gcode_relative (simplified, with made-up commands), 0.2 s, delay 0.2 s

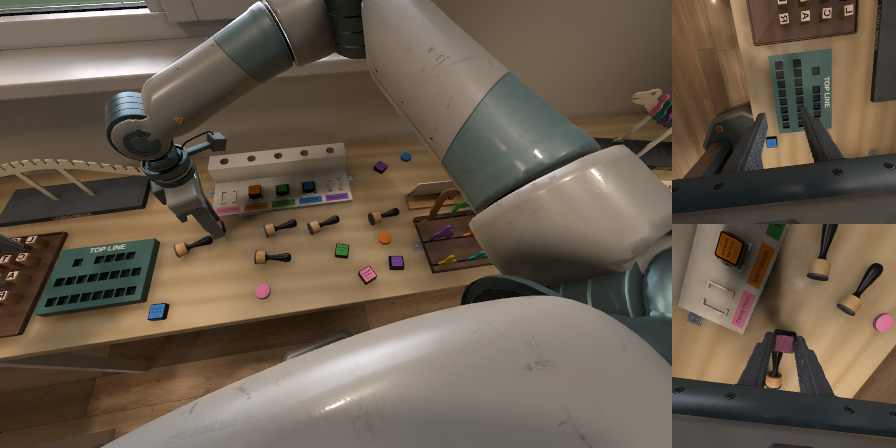R 491 124 59, -1 0 -100, -99 -10 1, 32. L 442 401 186, 0 -1 -100, 98 -17 0, 50. Base. Camera 119 -22 548, 49 -19 -85, -35 -94 0

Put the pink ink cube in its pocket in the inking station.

T1 G91 G1 X28.4 Y-7.9 Z-5.9 A-0.3 B-0.4 C-4.7 S27.1
